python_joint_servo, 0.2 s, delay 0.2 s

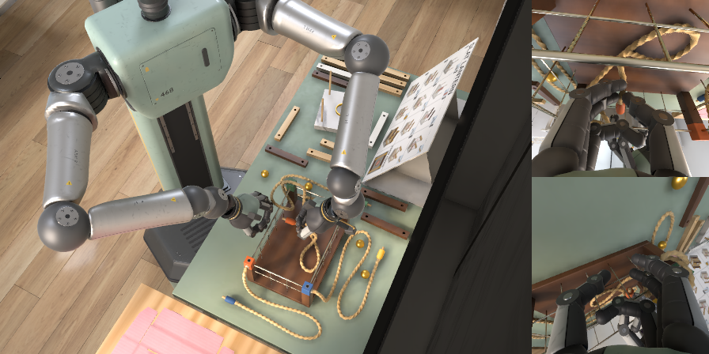R joints 92 33 -118 120 -31 -11 51, 418 22 77, 7 55 -83, -46 76 47, 26, tips 0 -23 145, 23 24 147, 0 21 147, -23 -21 97. L joints 98 20 -124 81 -58 41 -87, 496 90 81, -42 -25 -87, 51 -86 0, 3, tips 0 12 146, 23 -1 142, 0 -9 146, -23 22 98. Torso joints 727. Base. Camera 1058 -305 1442, -46 25 -85, 55 83 -6
right.servo_j([1.597, 0.582, -2.057, 2.102, -0.547, -0.190, 0.888])
right.gripper.move(0.026)
right.move_thumb(0.000, -0.023, 0.145)
right.move_index(0.023, 0.024, 0.147)
right.move_middle(0.000, 0.021, 0.147)
right.move_ring(-0.023, -0.021, 0.097)
left.servo_j([1.711, 0.352, -2.161, 1.409, -1.017, 0.721, -1.512])
left.gripper.move(0.003)
left.move_thumb(0.000, 0.012, 0.146)
left.move_index(0.023, -0.001, 0.142)
left.move_middle(0.000, -0.009, 0.146)
left.move_ring(-0.023, 0.022, 0.098)
torso.move(0.727)
base.move(0.000, 0.000, 0.000)

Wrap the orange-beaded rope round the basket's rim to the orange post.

right.servo_j([1.718, 0.355, -2.040, 2.156, -0.766, -0.332, 1.163])
right.gripper.move(0.027)
right.move_thumb(0.000, -0.024, 0.145)
right.move_index(0.023, 0.025, 0.147)
right.move_ring(-0.023, -0.021, 0.098)
left.servo_j([1.713, 0.374, -2.122, 1.496, -1.020, 0.708, -1.468])
left.gripper.move(0.000)
left.move_thumb(0.000, 0.010, 0.145)
left.move_index(0.023, -0.002, 0.142)
left.move_middle(0.000, -0.004, 0.144)
torso.move(0.721)
